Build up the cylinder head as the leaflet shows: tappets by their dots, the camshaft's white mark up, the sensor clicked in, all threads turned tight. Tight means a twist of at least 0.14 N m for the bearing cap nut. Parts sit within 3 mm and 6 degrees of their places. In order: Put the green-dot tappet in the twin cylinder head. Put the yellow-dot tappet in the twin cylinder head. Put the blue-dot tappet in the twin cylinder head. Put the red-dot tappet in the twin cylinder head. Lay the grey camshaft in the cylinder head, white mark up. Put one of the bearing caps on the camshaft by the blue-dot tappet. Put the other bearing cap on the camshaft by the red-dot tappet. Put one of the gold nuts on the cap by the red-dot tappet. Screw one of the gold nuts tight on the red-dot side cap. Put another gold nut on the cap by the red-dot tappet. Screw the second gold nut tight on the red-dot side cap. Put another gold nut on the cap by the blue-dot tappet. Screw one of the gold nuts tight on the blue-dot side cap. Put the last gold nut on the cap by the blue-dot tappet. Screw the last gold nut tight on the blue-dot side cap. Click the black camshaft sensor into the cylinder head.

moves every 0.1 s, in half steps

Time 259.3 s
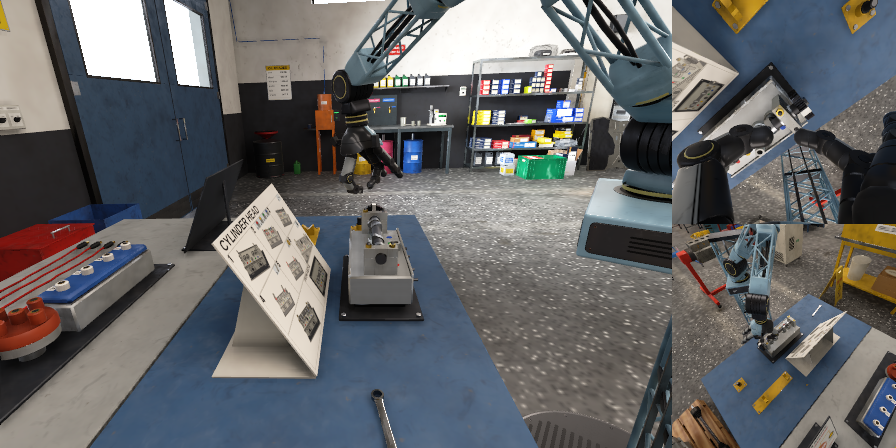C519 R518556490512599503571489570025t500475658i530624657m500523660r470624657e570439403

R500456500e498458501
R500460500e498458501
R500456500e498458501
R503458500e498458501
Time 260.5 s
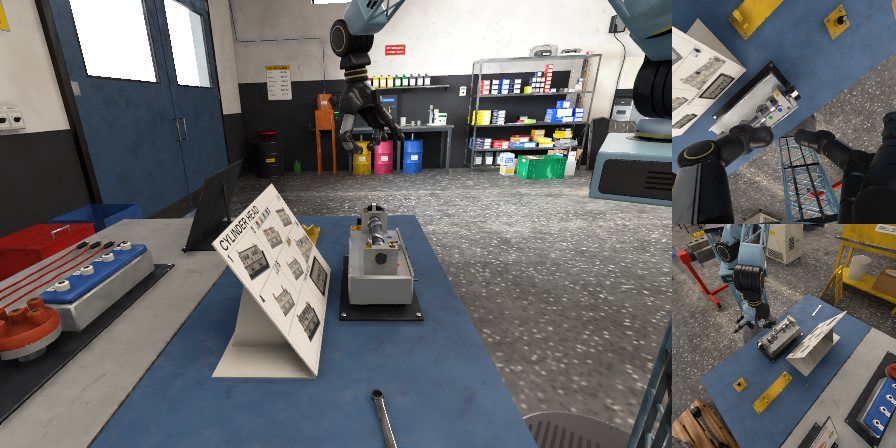C519 R518529490512599503571489570025t500475658i530624657m500523660r470624657e570412403

R501454502e498456501
R500458500e498456501
R500458500e498456501
R500452500e501454502
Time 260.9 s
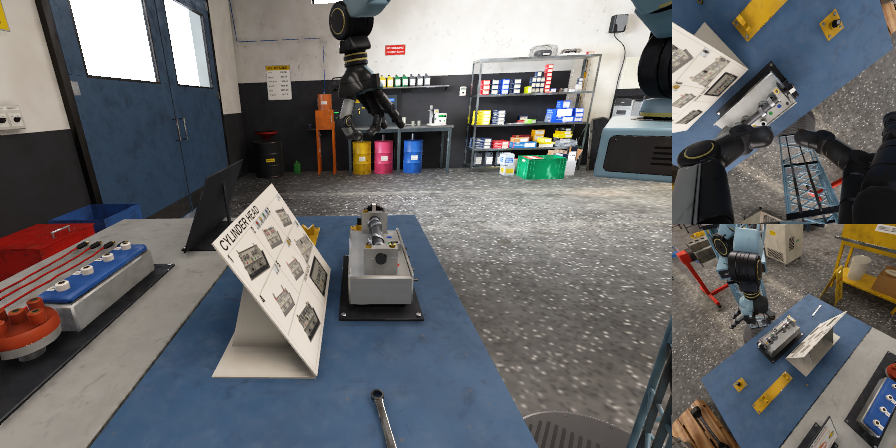C519 R518520490512599503571489570025t500475658i530624657m500523660r470624657e570403403

R503452500e500456500
R502456499e498458501
R500460500e498458501
R500458500e498458501
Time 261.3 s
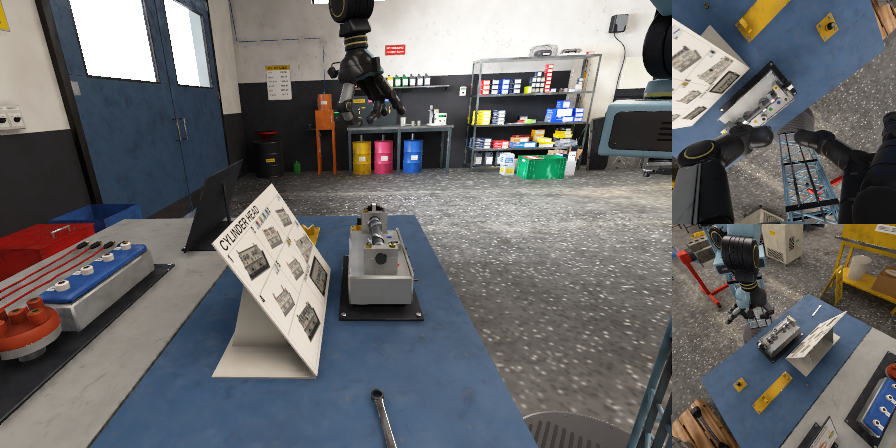C519 R518511490512599503571489570025t500475658i530624657m500523660r470624657e570394403

R500454500e498456501
R500454500e498456501
R500460500e497458503
R501470502e494462502
